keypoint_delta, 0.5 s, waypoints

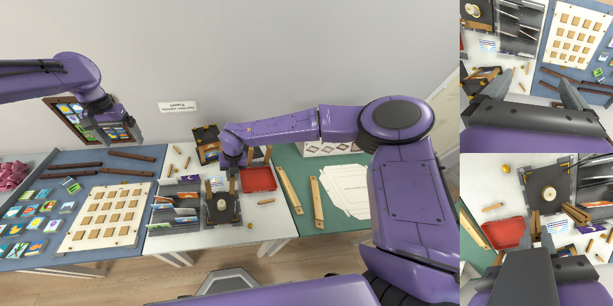R 10 521 347, -1 100 -2, -100 -1 -9, 21. L -354 349 374, 0 100 0, -99 0 -11, 94. Base. Camera 701, 0 74 67, 100 0 0

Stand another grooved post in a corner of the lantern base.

R500529501495499497504500498 L500500500
